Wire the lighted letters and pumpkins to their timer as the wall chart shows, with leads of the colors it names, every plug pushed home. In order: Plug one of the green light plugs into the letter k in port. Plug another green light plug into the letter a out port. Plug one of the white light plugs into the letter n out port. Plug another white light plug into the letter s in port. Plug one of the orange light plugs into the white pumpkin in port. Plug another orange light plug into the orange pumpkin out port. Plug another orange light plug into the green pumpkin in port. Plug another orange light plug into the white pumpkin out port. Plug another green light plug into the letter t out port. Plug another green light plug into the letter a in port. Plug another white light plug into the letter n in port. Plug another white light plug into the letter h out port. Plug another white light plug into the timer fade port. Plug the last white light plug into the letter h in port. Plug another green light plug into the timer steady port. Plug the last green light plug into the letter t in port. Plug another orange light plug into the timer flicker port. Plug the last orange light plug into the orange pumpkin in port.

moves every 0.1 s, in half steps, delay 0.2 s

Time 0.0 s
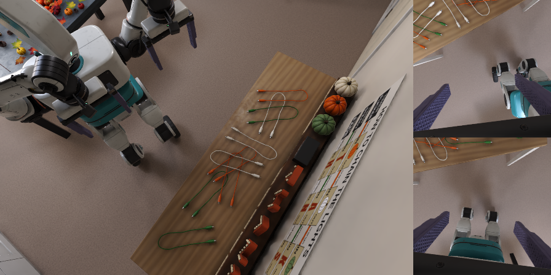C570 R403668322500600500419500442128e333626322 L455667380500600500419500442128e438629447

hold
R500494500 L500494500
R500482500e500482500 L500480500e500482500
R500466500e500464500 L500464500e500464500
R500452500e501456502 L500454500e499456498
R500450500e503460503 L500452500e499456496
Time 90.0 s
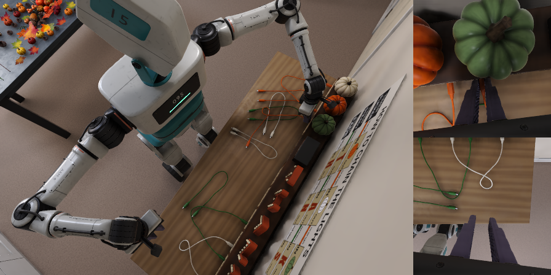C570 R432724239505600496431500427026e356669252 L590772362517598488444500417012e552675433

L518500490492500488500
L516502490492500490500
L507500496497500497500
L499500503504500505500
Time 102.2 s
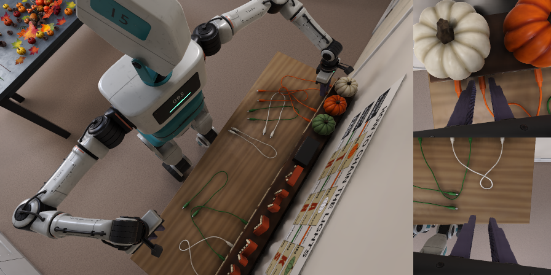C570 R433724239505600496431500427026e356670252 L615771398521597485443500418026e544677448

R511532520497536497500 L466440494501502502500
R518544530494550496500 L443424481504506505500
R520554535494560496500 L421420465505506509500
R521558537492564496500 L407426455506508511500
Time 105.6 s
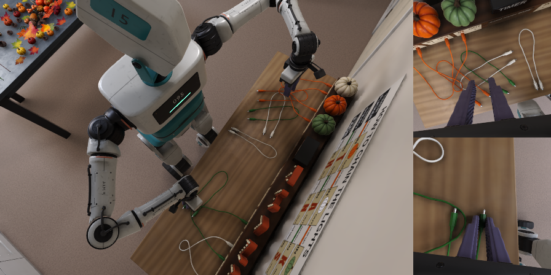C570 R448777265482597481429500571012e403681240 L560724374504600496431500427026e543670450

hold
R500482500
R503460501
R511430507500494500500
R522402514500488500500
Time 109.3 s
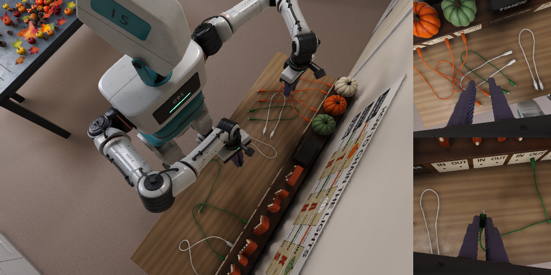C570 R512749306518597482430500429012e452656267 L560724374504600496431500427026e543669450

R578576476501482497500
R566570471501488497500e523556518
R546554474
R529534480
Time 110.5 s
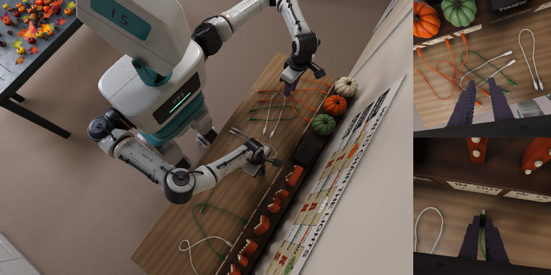C570 R533771299522596486443501418012e460674273 L560724374504600496431500427026e543669450

hold
R514502491
R525504481499500503500
R530504477
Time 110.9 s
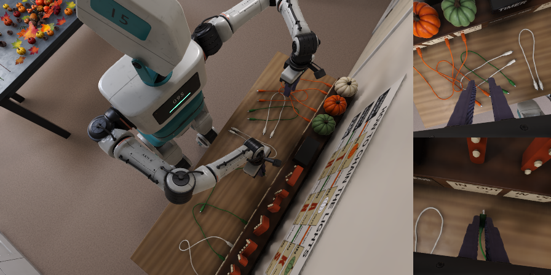C570 R533771299522596485443501418012e460674273 L560724374504600496431500427026e543669450

R531502479
R528502482
R523500486
R513500489
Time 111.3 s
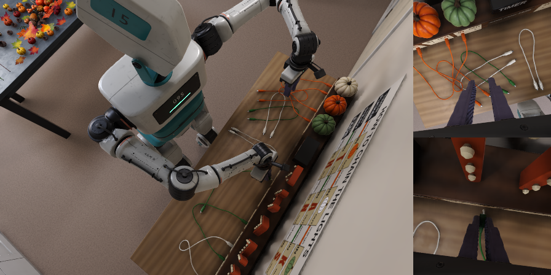C570 R540771294521597485443499418012e462678275 L560724374504600496431500427026e543669450

hold
hold
hold
hold
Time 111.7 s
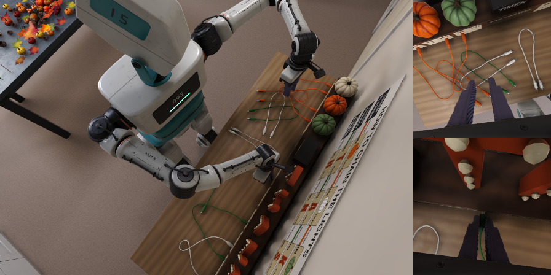C570 R541772293520597486443500418012e463679277 L560724374504600496431500427026e543669450

R517496488500502500500
R524494483503502501500
R524496483499500496500
R520496485495498491500
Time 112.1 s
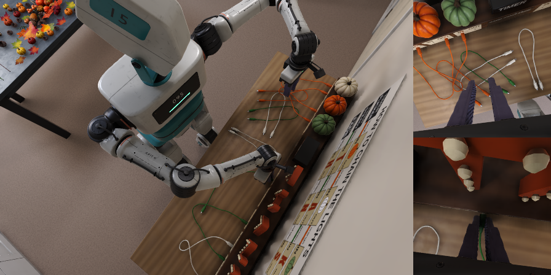C570 R542771293517598487442499418012e464681278 L560723374504600496431500427026e543669450

R517498488491500486500
R517498488491500486500e499482496
R517500488491500486500e499488496
R515500489494500487500e498490494
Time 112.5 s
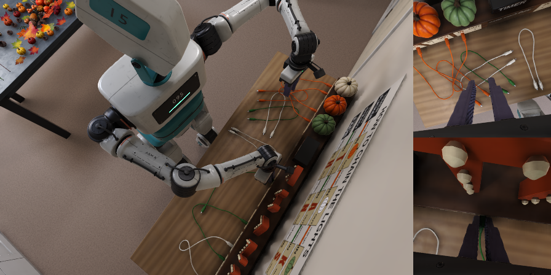C570 R542772293521597484443499418012e463679278 L560723374505600496431500427026e543669450

R506500494499500496500
R498498501504500505500
R496498501504500505500
hold
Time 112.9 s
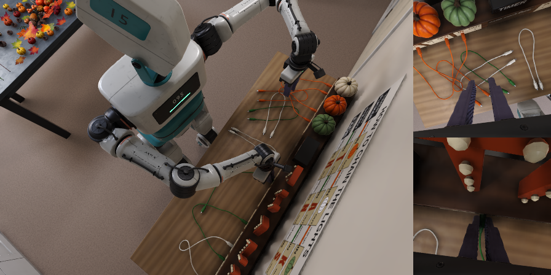C570 R542772293522596483443499418012e463678277 L560724374504600496431500427026e543669450

hold
hold
R496500501501500502515
hold
hold
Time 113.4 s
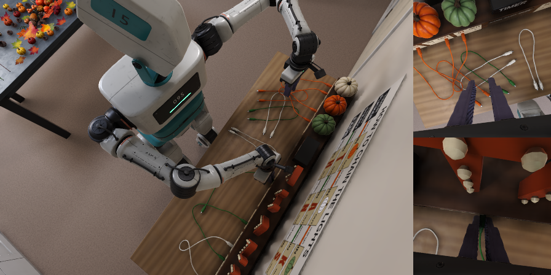C570 R542772293521596485443500418012e463678277 L560724374504600496431500427026e543669450

hold
hold
hold
hold
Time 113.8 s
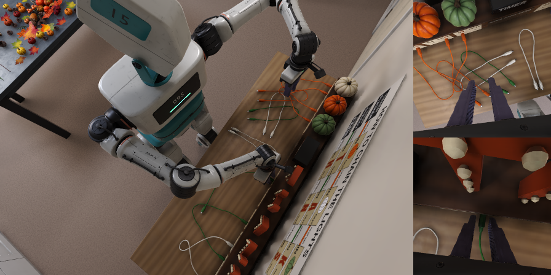C570 R542772293521597485443499418027e463678277 L560724374504600496431500427026e543669450

hold
hold
hold
hold
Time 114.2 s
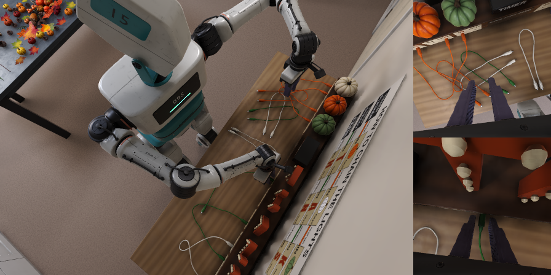C570 R542772293521597485443499418027e463678277 L560724374504600496431500427026e543669450

R497484503
R491468505500502500500
R477454501502510499500
R460448499503518501500
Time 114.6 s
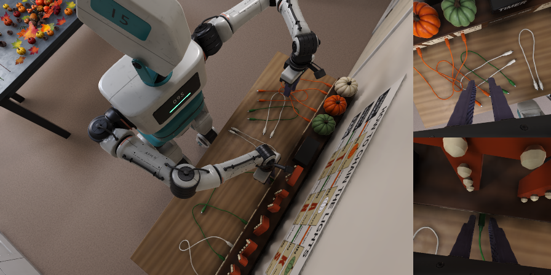C570 R541770293520597485443499418027e463678277 L560724374504600496431500427026e543669450

R441458486504534505500
R423476478506550506500e472464467
R415488472506556506500e464468462
R410494471506558506500e459474459
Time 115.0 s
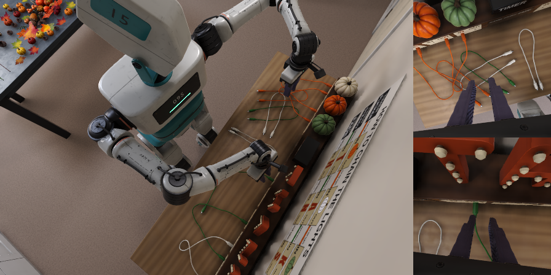C570 R531760292516597483428500431027e457667269 L560724374504600496431500427026e543669450

R408498470508560506500e454480457
R409500469510560505500e452486457
R408504470510560505500
R408506470509560503500
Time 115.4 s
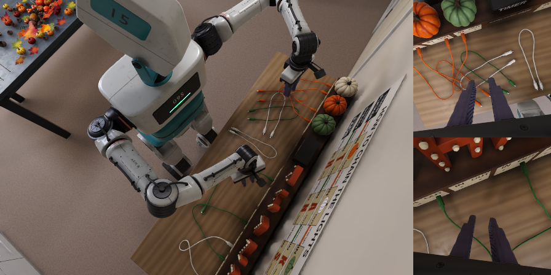C570 R511758286506599484405501469027e446662259 L560724374504600496431500427026e543669450

R408512472509560501500
R410518471509560501500
R417524473508556499500e433502465
R427528476508548499500
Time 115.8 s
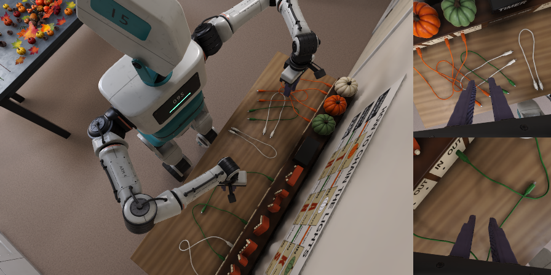C570 R491760280499600490401501514027e431662249 L560724374504600496431500427026e543669450

R446524482504534501500
R467520490503522501500
R486510496
hold
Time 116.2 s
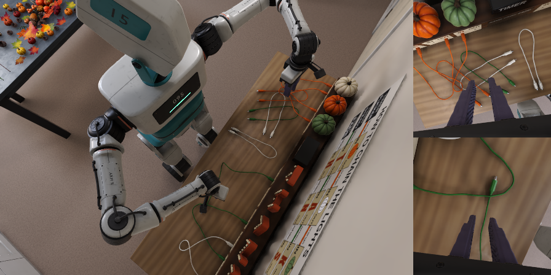C570 R478765275498600495410500543027e421663245 L560724374504600496431500427026e543669450

R500500500500500500500
hold
R500502500500500500492
R499512496
R498524494
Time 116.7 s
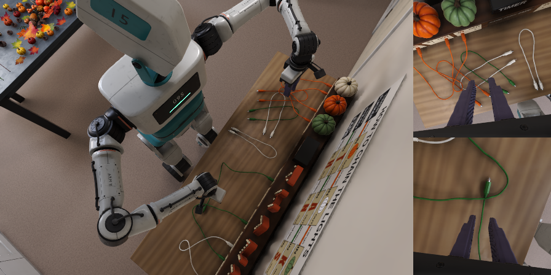C570 R476767275498600496412500547027e420664244 L560724374504600496431500427026e543669450

R497540492
R498550494
R499542496
R499528498
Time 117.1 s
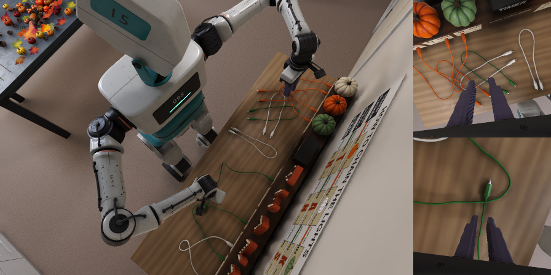C570 R475775274498600496412500547019e421669244 L560724374504600496431500427026e543669450

R500514500
hold
hold
R500500500500500500482
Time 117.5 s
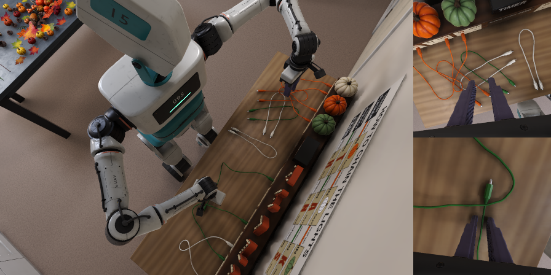C570 R475778273498600496412500547019e421671244 L560724374504600496431500427026e543669450

hold
hold
hold
hold
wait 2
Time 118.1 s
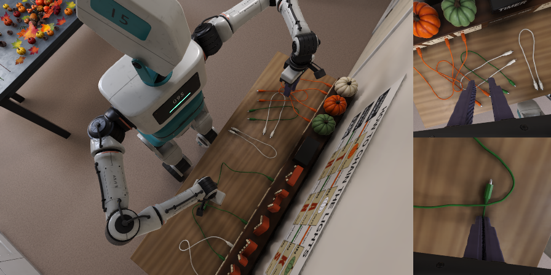C570 R475778273498600496412500547003e421671244 L560724374504600496431500427026e543669450

hold
R509496514
R516492528
R523494543
R527498554
R530498557
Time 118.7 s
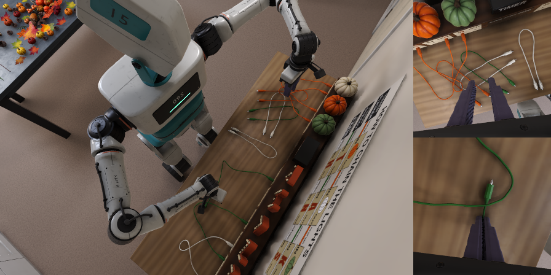C570 R478777277498600496412500547003e426672246 L560724374504600496431500427026e543669450

R529500556
R525500549
R517500537
R511500520
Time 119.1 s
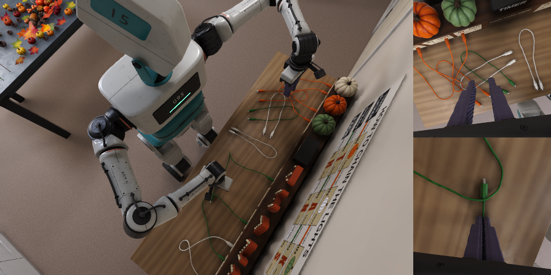C570 R484777290497600496412500547003e436674251 L560724374504600496431500427026e543669450

hold
R500500500
hold
hold
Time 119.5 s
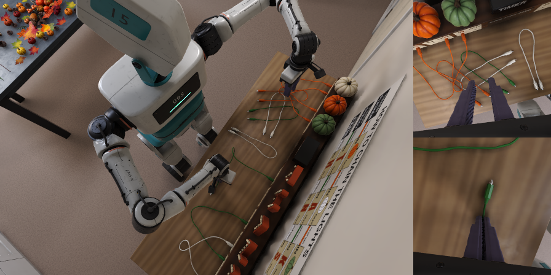C570 R486777293498600496412500547003e438674252 L560724374504600496431500427026e543669450

hold
R500500500500500500524
hold
hold
hold
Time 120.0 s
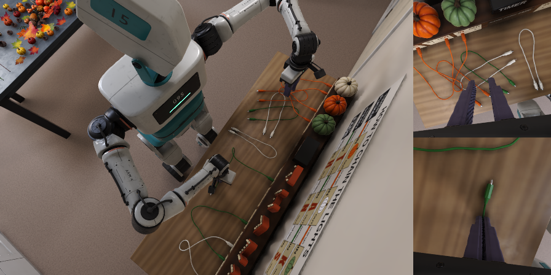C570 R486777293498600496412500547003e438674252 L560724374504600496431500427026e543669450

hold
hold
hold
hold
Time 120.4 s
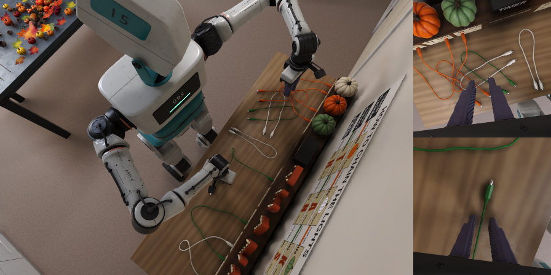C570 R486777293498600496412500547027e438674252 L560724374504600496431500427026e543669450

R500486500
R499470498498500501500
R493456485494500502500e496466501
R484452472489500506500e494454502
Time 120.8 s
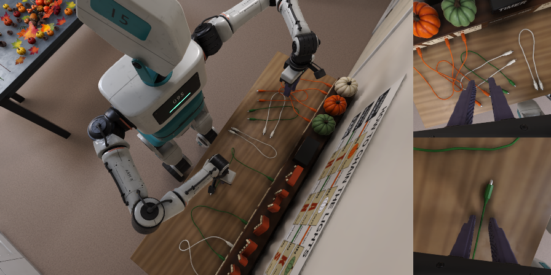C570 R486775293498600496412500547027e438672252 L560724374504600496431500427026e543669450

R473460456482500510500e494462502
R467474446477500512500e499474504
R473486452480500511500e504482507
R483492468485500507500
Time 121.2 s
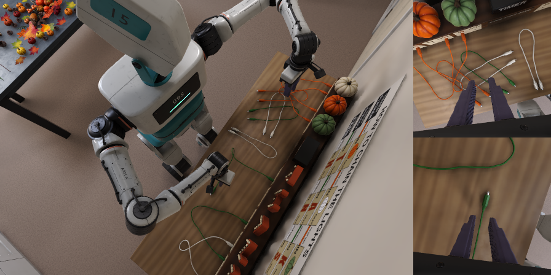C570 R481766286493599486412500547027e436664252 L560724374504600496431500427026e543669450

hold
R497498497
hold
hold
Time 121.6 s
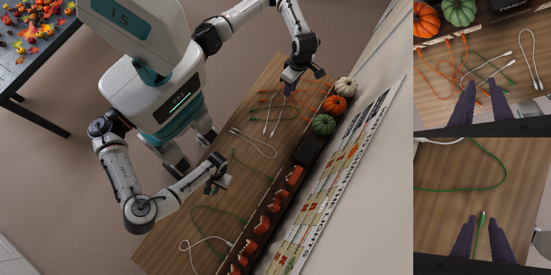C570 R478765280489597477412501547027e437662252 L560724374504600496431500427026e543669450

R501514502501506502500
R501528504501512502500
R501544504501516502500
R503554501500516500500
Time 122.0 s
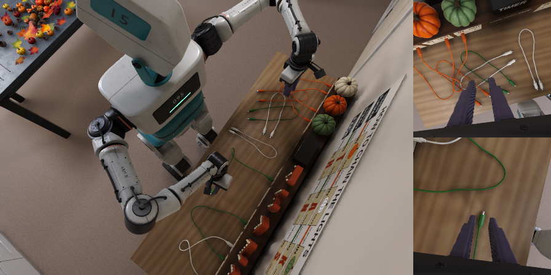C570 R478767281487597478414500551027e438665253 L560724374504600496431500427026e543669450

R501548502
R501534502
R500516500
hold
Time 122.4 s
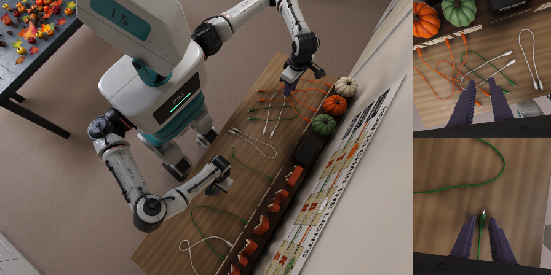C570 R478777281485597479418499557027e441672254 L560724374504600496431500427026e543669450

R500500500
hold
R500500500500500500474
hold
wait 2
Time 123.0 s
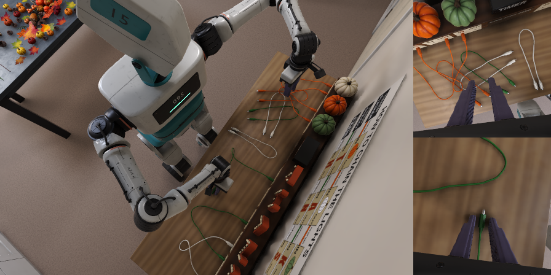C570 R478778281485597479417500556026e441672254 L560724374504600496431500427026e543669450

hold
hold
R500484500
R502466499500498500500
R509446495500484500500e491460499
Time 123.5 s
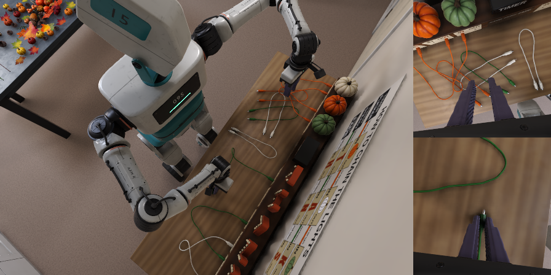C570 R478777281485597479417499556012e440671253 L560724374504600496431500427026e543669450

R518434492500468500500e490450501
R528436489500450500500
R533450485501438502500
R535468480500432500500
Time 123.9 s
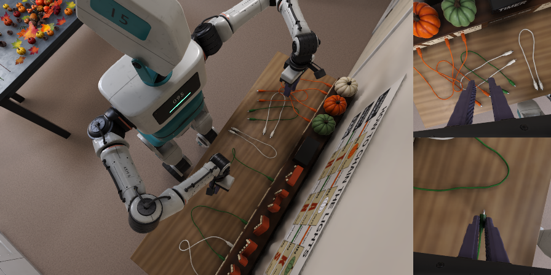C570 R480767280488597477411500546012e439664253 L560724374504600496431500427026e543669450

R538484481500430500500e485486494
R537494483500430500500e488490496
R536498482500430500500e485496492
R536500482500430500500e482502489
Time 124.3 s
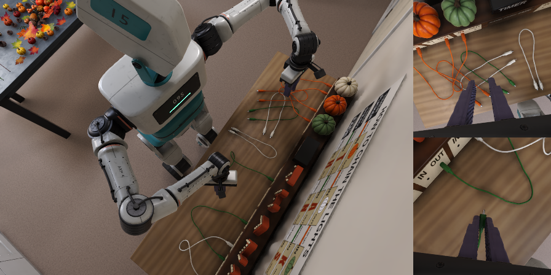C570 R488759276500597475400499497012e435659252 L560724374504600496431500427026e543669450

R536504482499430498500e478508486
R536512482499430498500e481510487
R540520480500434500500
R546538474500450500500
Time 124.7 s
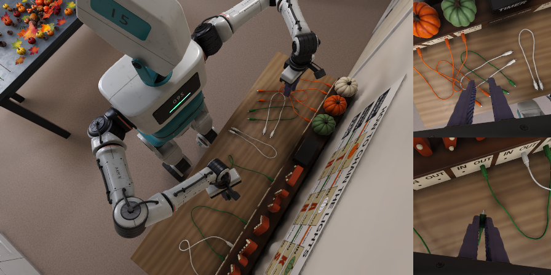C570 R496759272513597478415500447012e431660250 L560724374504600496431500427026e543669450

R549554471500470500500
R538550476499486498500
R526532483
R512516492
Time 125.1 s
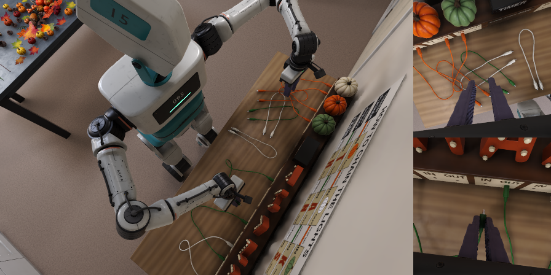C570 R507769266520597485442500419012e433668249 L560724374504600496431500427026e543669450

hold
hold
hold
R512498492
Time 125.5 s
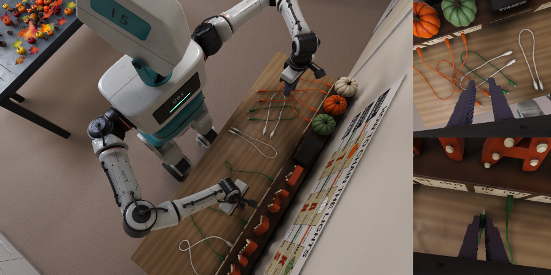C570 R509772264521597485443500418012e434670250 L560724374504600496431500427026e543669450

R526498483500498500500e513500508
R531500479
R531500479500500500500
R526500483
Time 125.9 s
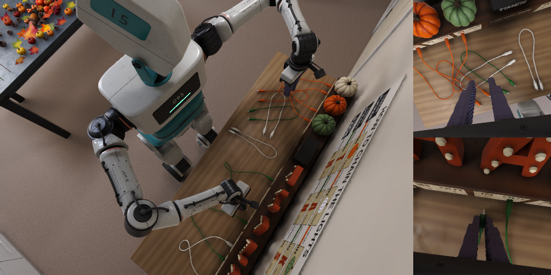C570 R512772262521597485443500418012e436670251 L560724374504600496431500427026e543669450

R521500487
R514500491
hold
hold
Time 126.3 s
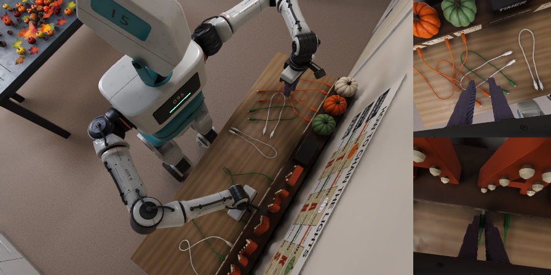C570 R517772259520597486443500418012e438672252 L560723374504600496431500427026e543669450

hold
R518496490500500500500
R525494485503500501500
R524496483
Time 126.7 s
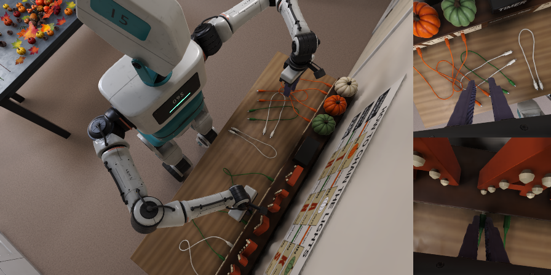C570 R517772258519597486443499418012e439673253 L560723374504600496431500427026e543669450

R521496487494500489500
R519498487491498486500
R519500487491500486500
R519500487491500486500
